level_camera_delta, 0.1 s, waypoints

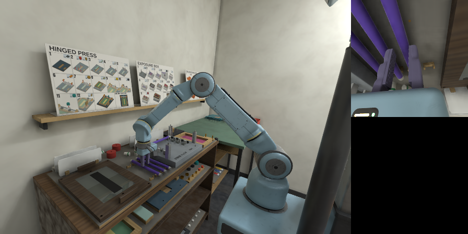R -137 401 713, 0 100 0, -58 0 -82, 22. Base. Camera 1254, 1 21 98, 100 -6 0

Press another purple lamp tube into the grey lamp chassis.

R501510497500502499500 B500501500
